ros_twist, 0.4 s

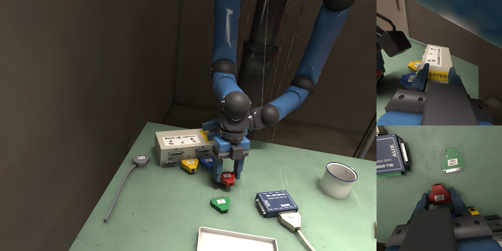R 656 -159 42, 14 5 -99, 37 -93 0, 54. L 499 -226 91, 33 -92 -23, -94 -34 0, 50. Camera 1300 -272 584, -86 -3 -51, -9 99 10

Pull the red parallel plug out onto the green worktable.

right_twist: {linear: {x: 0.041, y: 0.060, z: -0.057}, angular: {x: 0.00, y: 0.00, z: 0.00}}
right_gripper: {position: 0.042}
left_twist: {linear: {x: 0.000, y: 0.000, z: 0.000}, angular: {x: 0.00, y: 0.00, z: 0.00}}
left_gripper: {position: 0.050}
